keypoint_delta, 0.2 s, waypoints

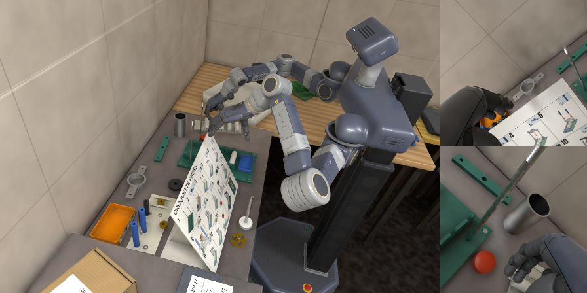R 66 825 1218, 18 98 -2, -98 18 10, 28, tips 15 25 124, 24 69 125, 6 68 126, -10 40 66, -21 40 59. L 96 602 806, 0 100 0, 97 0 -23, 96, tips 15 12 123, 21 -106 124, 4 -106 125, -13 -107 122, -28 -104 102. Base. Camera 1744, 7 63 77, 99 -10 0

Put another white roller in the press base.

R480514544503500504494501500t500500500i500500500m500499500r500500500l500500501 L500500500
